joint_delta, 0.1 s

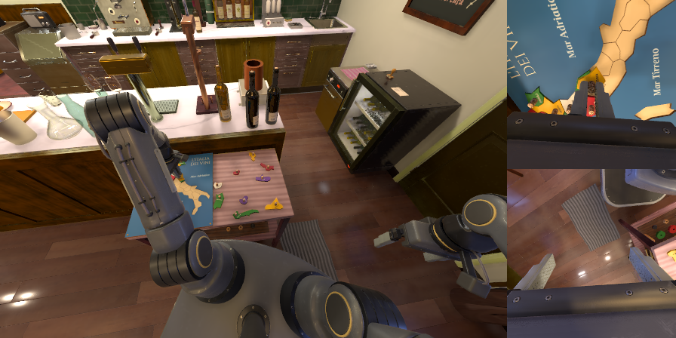R joints -5 -21 -16 126 -27 73 -2, 236 -329 287, 0 0 -100, 0 100 0, 110. L joints 23 37 -27 93 2 40 47, 389 509 75, 0 0 -100, -100 -2 0, 10. Torso joints 494. Base. Camera 42 21 766, 56 16 -81, 28 -96 0

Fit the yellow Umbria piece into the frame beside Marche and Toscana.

R500500500500500500500500 L540521495464529509514496 B500500500
